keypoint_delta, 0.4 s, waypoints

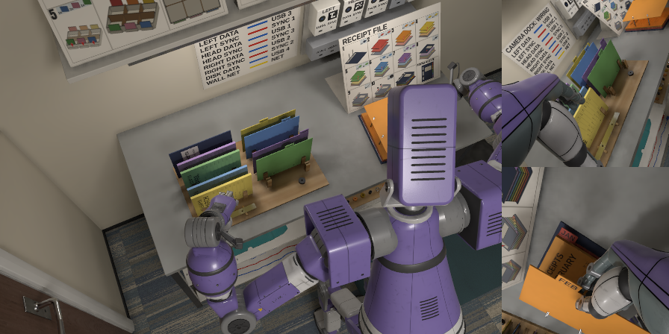R 527 1332 916, -97 13 -22, 13 99 2, 0, tips 15 41 124, 24 53 125, 6 53 125, -10 43 56. L -103 1131 424, 0 100 0, -24 0 -97, 96, tips 15 12 123, 21 -106 124, 4 -106 125, -13 -107 122. Base. Camera 1432, -3 89 46, 100 4 0

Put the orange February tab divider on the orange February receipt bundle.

R499498499501513501504513501t501504499i500498500m500497499r500500500 L500500500 B500500500
